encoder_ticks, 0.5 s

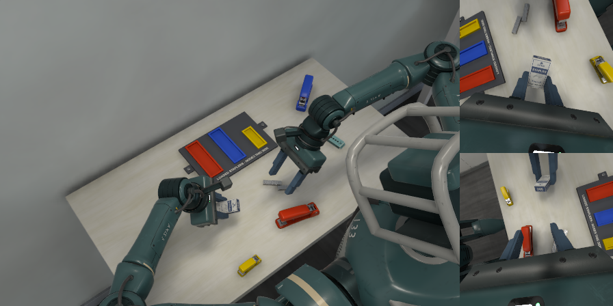R joints 99 36 -96 120 -80 56 -4, 368 3 134, 1 51 -86, 100 -7 -3, 56. L joints 92 56 -102 109 -67 57 -82, 425 143 64, -4 -53 -84, -82 49 -28, 31. Torso joints 257. Base. Camera -68 467 1124, 47 -34 -81, -59 -81 -1
3178,2462,956,3409,1140,2682,2002,56,3098,2690,883,3289,1283,2694,1115,31,257,0,0,2048

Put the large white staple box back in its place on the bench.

3264,2211,875,3387,1137,2881,2286,56,3131,2675,873,3264,1183,2824,866,30,257,0,0,2048
